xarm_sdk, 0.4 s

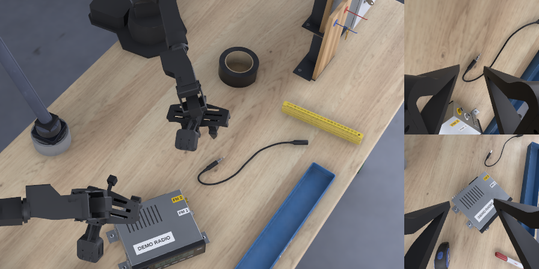R 322 -182 213, 7 54 -84, 98 11 16, 66. L 391 124 108, 21 11 -97, 96 16 23, 36. Camera 708 -735 1481, -20 52 -83, 91 41 4
right.set_servo_cartesian([321.6, -182.0, 212.6, 169.4, -31.8, 101.8])
right.set_gripper_position(850)
left.set_servo_cartesian([391.2, 124.4, 108.1, 166.9, -4.3, 100.2])
left.set_gripper_position(464)

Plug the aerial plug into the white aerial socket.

right.set_servo_cartesian([321.7, -182.1, 212.4, 169.3, -31.8, 101.8])
left.set_servo_cartesian([403.6, 115.2, 83.8, 170.0, -12.9, 77.6])
left.set_gripper_position(412)
